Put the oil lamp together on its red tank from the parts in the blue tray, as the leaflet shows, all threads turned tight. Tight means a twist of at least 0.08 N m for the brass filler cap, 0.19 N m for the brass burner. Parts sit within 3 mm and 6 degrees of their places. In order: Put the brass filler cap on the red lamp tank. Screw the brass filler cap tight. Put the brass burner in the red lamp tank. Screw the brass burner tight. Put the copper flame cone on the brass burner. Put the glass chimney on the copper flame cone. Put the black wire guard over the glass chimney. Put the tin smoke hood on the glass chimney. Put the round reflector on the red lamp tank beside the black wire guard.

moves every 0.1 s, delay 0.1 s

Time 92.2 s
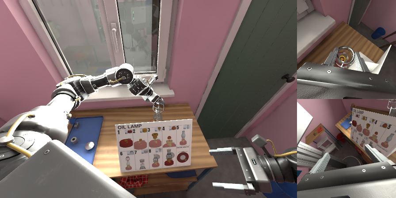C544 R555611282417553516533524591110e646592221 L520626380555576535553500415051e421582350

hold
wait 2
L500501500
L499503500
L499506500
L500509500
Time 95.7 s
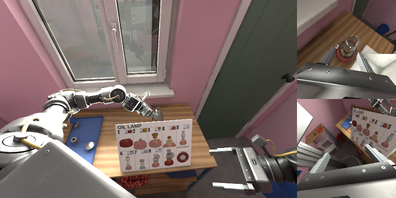C544 R555611282417553516533524591110e646592221 L508649377556575535553500415068e408593340

L447515507501499498500
L446516506
L445515503
L445516500501499499500
L446516496501499498500
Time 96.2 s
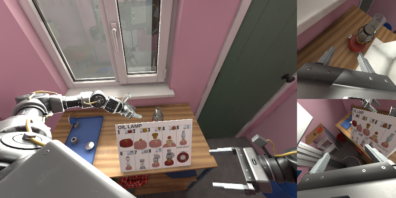C544 R555611282417553516533524591110e646592221 L481656380557574536554500416072e387586329

L446517494
L446517490501500499500
L448517487501499499500
L449517483501499498500
L450516481
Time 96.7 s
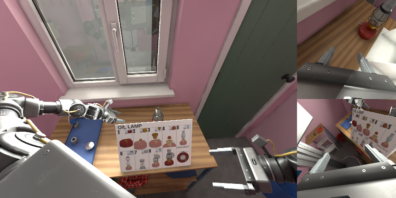C544 R555611282417553516533524591110e646592221 L453665376558572538555500417072e374576318

L451517477501500499500
L452517474501499499500
L455516470501499498500
L456516468
L458517465501499499500
